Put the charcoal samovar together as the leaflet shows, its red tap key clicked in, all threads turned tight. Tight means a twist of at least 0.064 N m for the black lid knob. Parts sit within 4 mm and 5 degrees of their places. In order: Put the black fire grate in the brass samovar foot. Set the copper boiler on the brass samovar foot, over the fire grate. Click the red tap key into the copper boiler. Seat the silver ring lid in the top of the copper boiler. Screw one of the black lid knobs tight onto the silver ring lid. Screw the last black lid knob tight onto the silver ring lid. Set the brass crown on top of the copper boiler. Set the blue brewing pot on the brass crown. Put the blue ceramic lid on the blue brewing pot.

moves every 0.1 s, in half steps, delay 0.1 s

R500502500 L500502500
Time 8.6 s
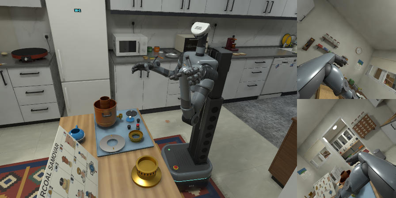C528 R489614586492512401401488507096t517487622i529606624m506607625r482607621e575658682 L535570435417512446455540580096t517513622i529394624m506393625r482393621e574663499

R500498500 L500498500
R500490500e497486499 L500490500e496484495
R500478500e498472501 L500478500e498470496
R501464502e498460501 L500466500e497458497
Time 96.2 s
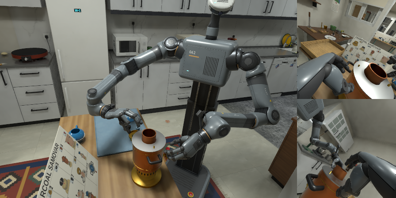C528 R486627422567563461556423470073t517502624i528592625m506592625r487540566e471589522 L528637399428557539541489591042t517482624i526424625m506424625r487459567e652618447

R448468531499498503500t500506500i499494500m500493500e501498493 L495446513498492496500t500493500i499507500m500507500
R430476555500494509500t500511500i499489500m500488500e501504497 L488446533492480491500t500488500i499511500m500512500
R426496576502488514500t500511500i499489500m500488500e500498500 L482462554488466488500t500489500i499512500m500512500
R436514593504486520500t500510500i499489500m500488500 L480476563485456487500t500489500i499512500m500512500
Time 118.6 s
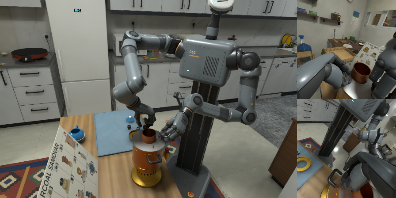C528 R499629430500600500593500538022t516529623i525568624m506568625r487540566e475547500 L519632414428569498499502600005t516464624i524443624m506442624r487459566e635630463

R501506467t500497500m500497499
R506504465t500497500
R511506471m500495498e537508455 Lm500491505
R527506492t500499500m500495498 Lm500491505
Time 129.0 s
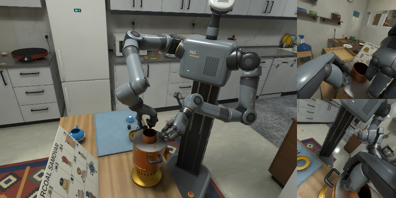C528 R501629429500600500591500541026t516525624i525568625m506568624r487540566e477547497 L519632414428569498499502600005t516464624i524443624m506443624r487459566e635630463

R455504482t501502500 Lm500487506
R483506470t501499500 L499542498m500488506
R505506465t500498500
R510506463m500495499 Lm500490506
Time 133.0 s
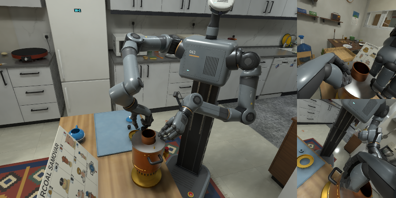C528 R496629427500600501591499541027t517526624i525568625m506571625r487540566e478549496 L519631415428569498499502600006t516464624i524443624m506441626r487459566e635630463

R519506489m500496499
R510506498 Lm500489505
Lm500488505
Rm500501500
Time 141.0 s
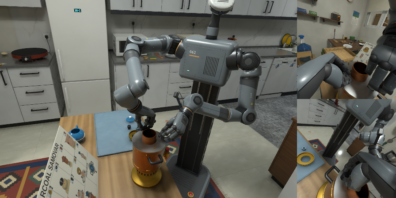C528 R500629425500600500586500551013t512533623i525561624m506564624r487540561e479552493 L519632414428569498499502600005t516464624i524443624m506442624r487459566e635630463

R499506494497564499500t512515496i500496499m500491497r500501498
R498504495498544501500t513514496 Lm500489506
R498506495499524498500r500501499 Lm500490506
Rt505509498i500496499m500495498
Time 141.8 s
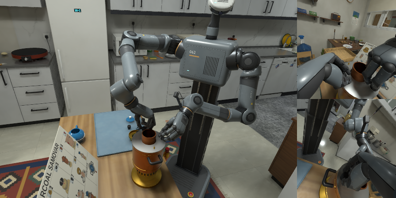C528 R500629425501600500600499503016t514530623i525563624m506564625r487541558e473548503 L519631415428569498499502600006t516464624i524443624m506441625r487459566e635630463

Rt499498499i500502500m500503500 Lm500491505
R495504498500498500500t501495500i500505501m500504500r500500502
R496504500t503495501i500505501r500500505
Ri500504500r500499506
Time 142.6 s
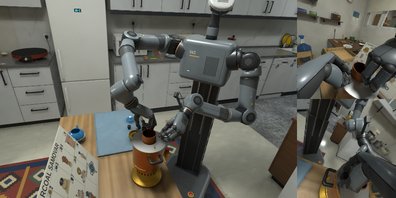C528 R500629425501600500600499505028t516524624i526569625m506570625r487540565e473548503 L519632414428569498499502600005t516464624i524443624m506443625r487459566e635630463

Rr500500501
hold
L498544501
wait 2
R497476497t500496500i500504500m500504500 L497538499
R495448504 L498532501
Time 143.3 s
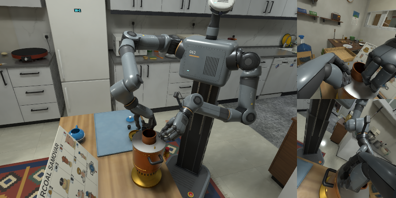C528 R500629425501600500600499504028t516524624i526569625m506570625r487540567e473548503 L519632414428569498499502600005t516464624i524443624m506443625r487459566e635630463

R485456535500496500500m500503500e497468514 L498520501m500489505
R474486570500492500500 L499506503
R467520589502488499500 L499494503503496497500
R465546596501486497500 L498484505501494497500m500491503
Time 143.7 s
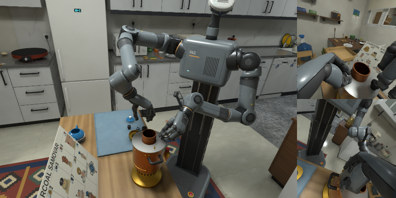C528 R497621432500600499600500507036t516521624i526573625m506573625r487540567e470542511 L520631414429570499499500600006t516464624i524443624m506441626r487459566e634630463

R469558594501484497500e488512532 L498482510500488500500m500498500e493498494
R471562593500484500500e491510524 L502484514500482500500m500507496
R474564590501484502500 L504488518500478500500m500509496
R474568590500484500500 L502490519500478500500m500508497
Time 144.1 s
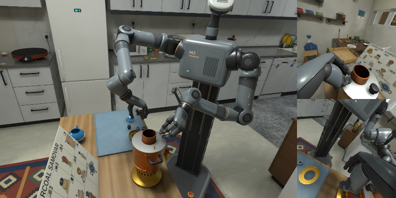C528 R491632451501600499598499518036t516520624i526573625m506573625r487540567e465543524 L520627415430571494490500600009t516464624i524443624m506435628r487459566e631630464

R472568586500484500500 L501494517500478500500e486498497
R470572587500482500500 L500494515500478500500e491494480
R471572584500482500500 L500496511500484500500e495492474
R475572583502484499500 L499498507499490498500e501492478
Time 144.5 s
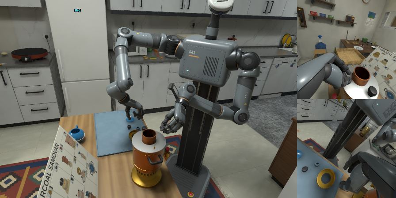C528 R484648472501600499595499532036t516520624i526573625m506573625r487540567e463548533 L520625418432571481473499596005t516464624i524443624m506443625r487459566e626630465

R475572583502484499500 L500502504
R475574583500484500500 L500502504500498500500
R475574578499486503500
R476572574501488502500e499524494
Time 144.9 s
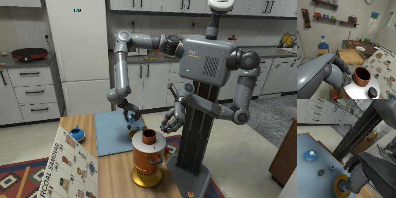C528 R479663489501600500590499543036t516520624i526573625m506573625r487540567e462553538 L521624418433571479469500595005t516464624i524443624m506443625r487459566e625629463

R480564563500490500500e500520491
R484554553500492500500
R488542538
R493532525500498500500
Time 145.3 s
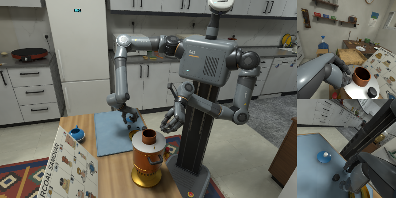C528 R475676501501600500587499549036t516520624i526573625m506573625r487540567e462558540 L521624419433571479469500595005t516464624i524443624m506443625r487459566e625629463

R495518513
R499506507
hold
hold
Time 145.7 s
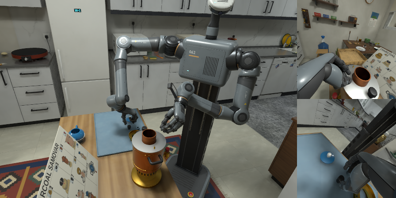C528 R475679504501600500587499549036t516520624i526573625m506573625r487540567e462560540 L521624419433571479469499595005t516464624i524443624m506443625r487459566e625629463

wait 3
R502500504
hold
R502502504
hold
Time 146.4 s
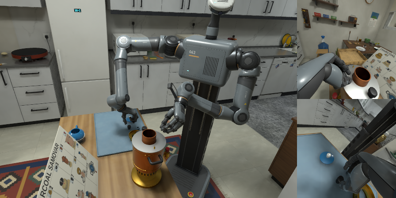C528 R475678504501600500587499549036t516520624i526573625m506573625r487540567e462560540 L521624419433571479469500595005t516464624i524443624m506443625r487459566e625629463

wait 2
R499502507 L496502506 B500500501
R498502510 L492502508500502500500 B500500504
R498502512500502500500 L493502509 B501500508
R499502513 L494502511 B502500513
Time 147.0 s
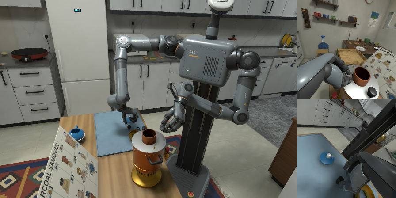C528 R475678504501600500587499549036t516520624i526573625m506573625r487540567e462559541 L520625419433571479470499595005t516464624i524443624m506443625r487459566e625629463

R498502516500502500500 L492502512500502500500 B502500516
R498504520500504500500 L487502516500504500500 B503500519
R498504529499506498500 L484502522499506498500 B503500520
R494504537497506499500 L476502530497506499500 B503500522
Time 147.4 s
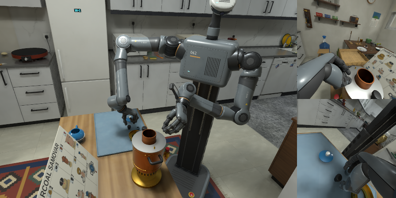C528 R476678501501600500586499551036t516520624i526573625m506573625r487540567e461559537 L523625417433571478468499595005t516464624i524443624m506443625r487459566e626630464

R492504543498506501500 L471500532498506501500 B503500522
R492504547500508500500 L469500533500508500500e502498488 B504500522
R493502544499508498500 L467502530500508500500e501498487 B504500522
R495504539499508498500e501488506 L470504526500508500500e502498488 B504500524
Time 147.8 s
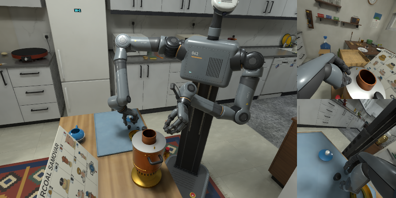C528 R476678500500600500585500552036t516520624i526573625m506573625r487540567e460557534 L524624417433570476466500594005t516464624i524443624m506443625r487459566e626629465

R496504537500508500500 L473506523502508499500 B503500522
R494502537500508500500 L473504523502508499500 B503500521
R495502539500508500500 L470502526500510500500 B503500518
R494502542500508500500 L469502529500510500500 B503500516
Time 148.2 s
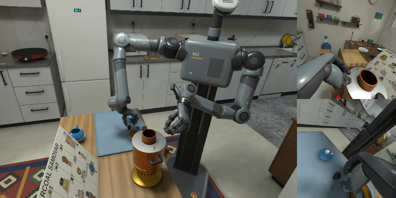C528 R476678500501600499585500553036t516520624i526573625m506573625r487540567e459555529 L525625416434571476465500594005t516464624i524443624m506443625r487459566e627629466

R493504540500508500500 L468502527500508500500 B502500514
R491506534500508500500 L472502525500506500500 B502500511
R491506530499506498500 L476502521499506498500 B502500508
R494504522499504498500 L480502515 B501500504
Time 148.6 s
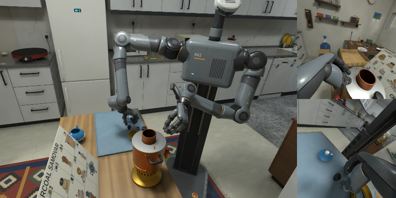C528 R476678501500600499586500551036t516520624i526573625m506573625r487540567e459553527 L524624417433571477467500594005t516464624i524443624m506443625r487459566e626629467

R496502515500504500500 L485504511500504500500
R497502512 L488504507
R498504510 L492502506
R498504505
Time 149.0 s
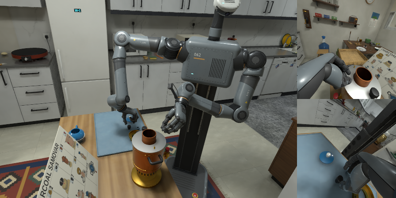C528 R475678503501600499587500550036t516520624i526573625m506573625r487540567e459552528 L521625418433571478469500595005t516464624i524443624m506443625r487459566e625629467

hold
hold
hold
R502502499500502500500
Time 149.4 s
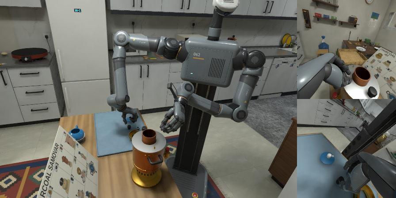C528 R475678504501600499587500550036t516520624i526573625m506573625r487540567e459552528 L521624419433571478469500595005t516464624i524443624m506443625r487459566e624629467

hold
hold
R500510496
R500520491
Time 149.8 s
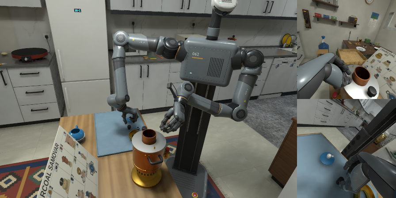C528 R475678505501600499587500549036t516520624i526573625m506573625r487540567e459552528 L520624419433571478469500595005t516464624i524443624m506443625r487459566e625629467

R500528489502502499500
R502534490
R501530493
R501522497 L502502499
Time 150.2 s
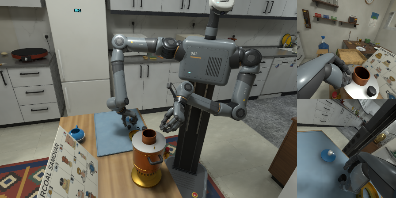C528 R475683503501600500588499548036t516520624i526573625m506573625r487540567e459557523 L520624419433571478469500595005t516464624i524443624m506443625r487459566e626629467

R499512503
hold
hold
Rt501505500i500497500m500497500
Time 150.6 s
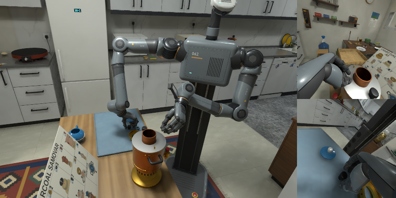C528 R475686502501600500588499548036t516520624i526573625m506573625r487540567e459559522 L521625418433571478469500595005t516464624i524443624m506443625r487459566e626629467

Rt501507500i500495500m500495500
Rm500495500
Rt500505500i500495500m500495500
Rt500504500i500495500m500495500
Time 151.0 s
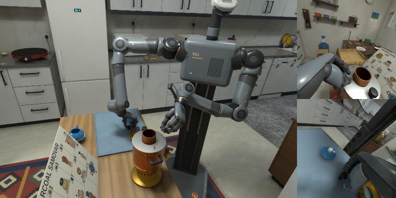C528 R475686502501600500588499548026t517526624i526569625m506569625r487540567e459559522 L521625418433571478469500595005t516464624i524443624m506443625r487459566e626629467

Rt500505498i500497499m500497499
Rt502519494i499490497m500491496r500500498
Rt503529488i499485495m500487494r500500497
Rt503528489i499483495m500488495
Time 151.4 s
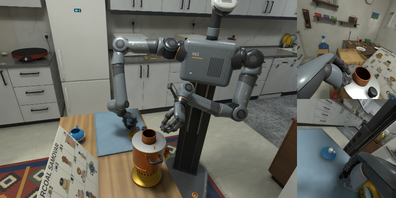C528 R475686503501600500588499548017t517531623i525566624m506563623r487540566e459559522 L521624419433571478469500595005t516464624i524443624m506443625r487459566e625629467

Rr500500497
Rt503518494i499486496m500493498r500500497
Rt503511497i499491498m500496499
Rt503508498i499493498m500498499r500500497
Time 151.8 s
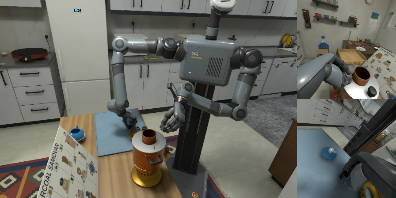C528 R475686503501600500588499548013t516534622i525566625m506561623r487540562e459559522 L520624419433571478469500595005t516464624i524443624m506443625r487459566e626629467

R499500498t503505499i499494499m500499500
R489478496t502501500i500496499m500502501r500501497
R476454489t501501500i500497499m500503501
R456440469500498500500t501500500r500502499
